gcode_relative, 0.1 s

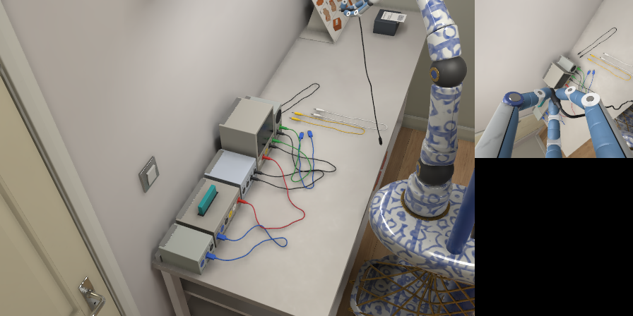R 440 -224 1445, 71 1 -71, -71 -1 -71, 8, tips 0 -13 145, 10 6 145, -10 6 145. Base. Camera 68 1230 2287, 35 -61 -71, -90 -43 -8

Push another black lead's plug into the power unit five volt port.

G91 G1 X0.0 Y0.0 Z0.0 A0.0 B0.0 C0.0 S5.0
